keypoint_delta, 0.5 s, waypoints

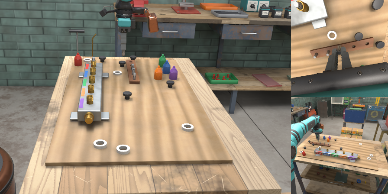R -72 401 1444, 0 100 0, -10 0 99, 11. Camera 525, 2 40 92, 100 -5 0

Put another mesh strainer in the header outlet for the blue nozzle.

R406473349500500504501500495
